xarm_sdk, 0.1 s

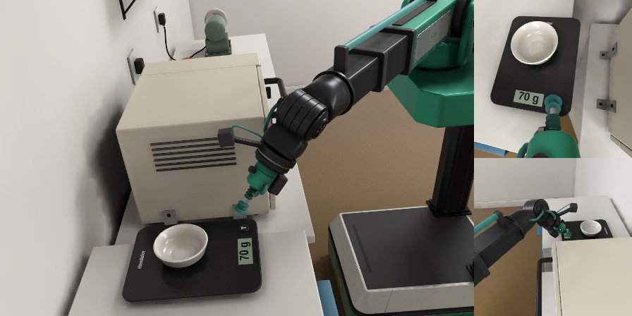R 603 573 64, 59 18 -78, 34 -94 4, 40. Camera 574 1155 540, 3 -84 -54, -100 2 -9
arm.set_servo_cartesian([603.1, 573.1, 63.6, 177.3, -38.3, 21.5])
arm.set_gripper_position(850)

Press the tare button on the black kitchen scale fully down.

arm.set_servo_cartesian([583.0, 567.0, 103.5, 177.3, -38.4, 21.5])
